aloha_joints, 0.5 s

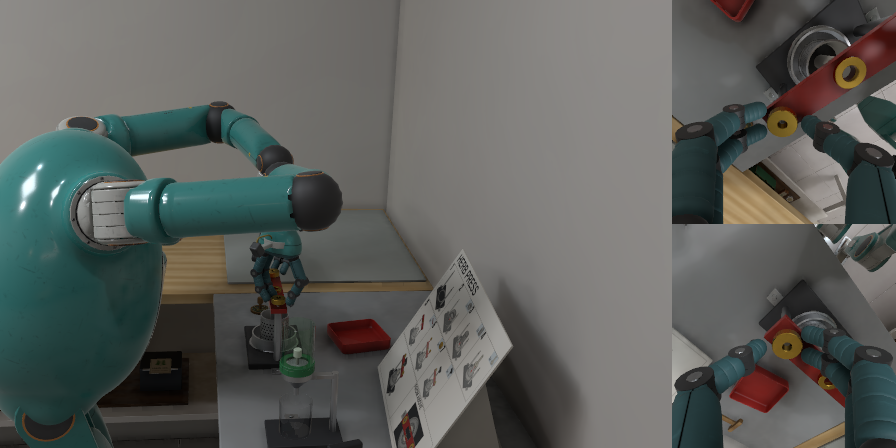R joints 100 64 -82 128 95 -79 -39, 355 -139 954, 1 0 -100, -56 83 0, 32, tips 0 -25 145, 12 24 146, -12 24 147. L joints 101 37 -77 106 -87 86 -55, 389 1 951, 0 0 -100, -82 -57 0, 31, tips 0 25 145, 12 -24 147, -12 -24 146. Torso joints 468. Base. Camera -222 -1668 1655, 39 86 -32, 92 -40 5
[1.763, 0.653, -1.339, 1.858, -1.515, 1.503, -0.963, 0.25, 0.000, 0.025, 0.145, 0.012, -0.024, 0.147, -0.012, -0.024, 0.146, 1.752, 1.125, -1.430, 2.240, 1.657, -1.382, -0.681, 0.25, 0.000, -0.025, 0.145, 0.012, 0.024, 0.146, -0.012, 0.024, 0.147, 0.468, 0.000, 0.000, 0.000]

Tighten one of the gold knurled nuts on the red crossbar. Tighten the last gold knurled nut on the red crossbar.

[1.777, 0.655, -1.347, 1.850, -1.501, 1.496, 0.108, 0.25, 0.000, 0.025, 0.145, 0.012, -0.024, 0.146, -0.012, -0.023, 0.146, 1.728, 1.121, -1.392, 2.237, 1.656, -1.406, -1.760, 0.25, 0.000, -0.025, 0.145, 0.012, 0.024, 0.146, -0.012, 0.024, 0.146, 0.467, 0.000, 0.000, 0.000]
